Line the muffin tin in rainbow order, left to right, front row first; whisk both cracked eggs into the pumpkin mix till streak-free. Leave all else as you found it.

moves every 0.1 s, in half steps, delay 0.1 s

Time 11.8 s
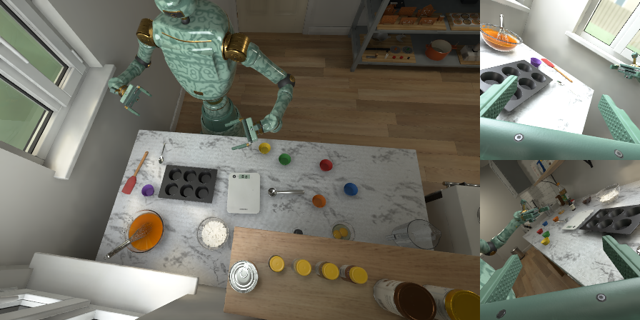C567 R353743435581507441443534425110e325760535 L465744382403512477474477594110e541747463

hold
B499503503
B497510510
B494520519
B491529527
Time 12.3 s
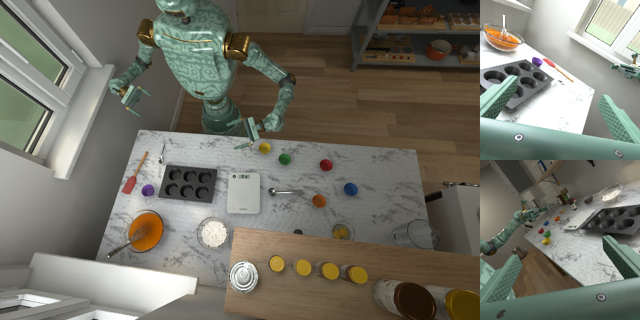C567 R358743433582507443445534424110e328760532 L471744383404512474472477593110e546747466

B489536533
L504500501 B488539536
B487540537
B488537534
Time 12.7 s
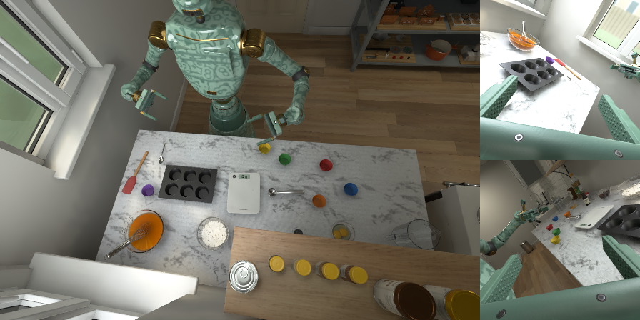C567 R383743426587507452453534419110e342760522 L501744388407512465463477590110e566747478

B490531529
B493523522
B496513512
R494500501
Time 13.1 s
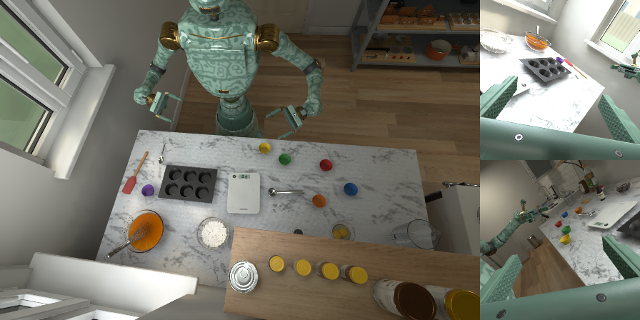C567 R400743424590507458458534416110e352760516 L520744394410511459457477587110e578747487

hold
hold
hold
hold
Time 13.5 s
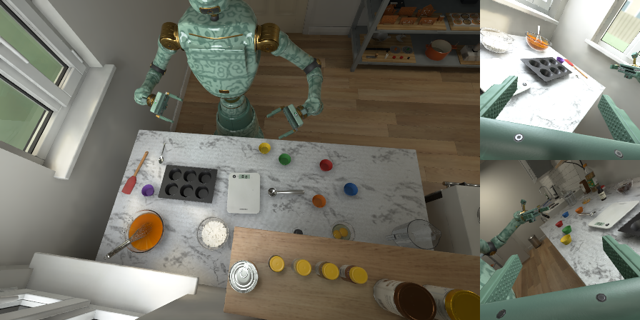C567 R399743424590507458458534416110e352760516 L519744394410512459457477587110e578747487

hold
hold
R489504491504508503500 L511508494504492497500
R477510481511516509497 L526518486509482495500
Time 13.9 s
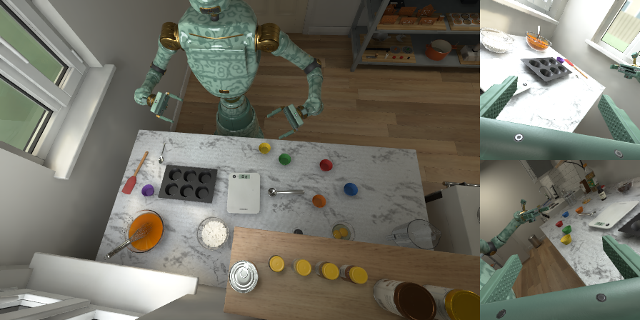C567 R399743423589508456456534417110e352759517 L520745393411513457455476586110e578747488

R466514474516522512500 L540526481513474492500
R460518471520526514500 L544530478517470492500
R456518470520530514500 L545532478517468490500
R456518470520530514497 L547532478517468490500
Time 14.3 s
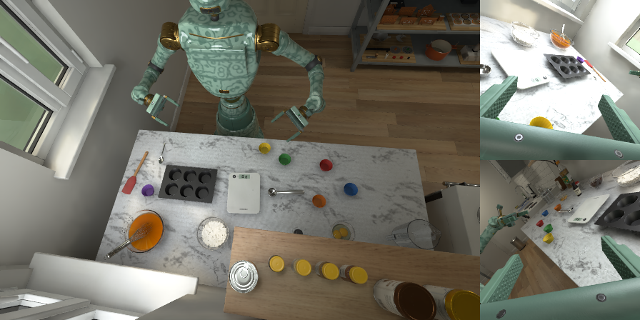C567 R391747417579523443439540431107e348757517 L528751389422523442437471572110e580744492

R458518469520530515500 L548530480517468490500
R460518469520530515500 L546530480519468489497
R458516471520530515500 L544528480519468489500
R458516473520530515500 L544528480517466490500
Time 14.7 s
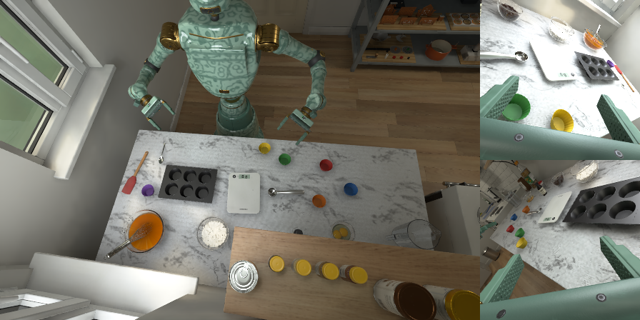C567 R382751411562539432422541452104e344753516 L538757385439537430421468552107e583739494

R458516475520530515500e482486482 L544528482517466490500
R458516475520530514496 L542526484517468492496
R458516475520530514500 L541526487519468491500
R458516475520530515500 L539526487519466491500
